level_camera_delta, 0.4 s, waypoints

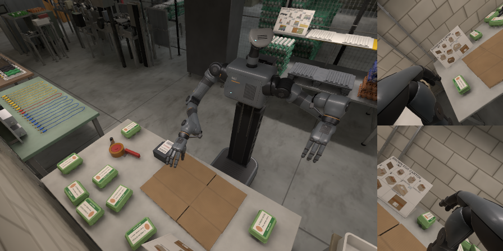R -92 910 674, -19 85 -49, -38 -53 -76, 96, tips 17 -13 122, 29 106 123, 6 107 125, -18 107 121. L 532 708 585, 0 100 0, 60 0 80, 96, tips 17 13 122, 29 -106 123, 6 -107 125, -18 -107 121. Base. Camera 1154, -2 68 73, 100 4 0

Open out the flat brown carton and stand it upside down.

R500538517506513479500t500500500i500500500m500500500r500500500 L500500500 B500500500
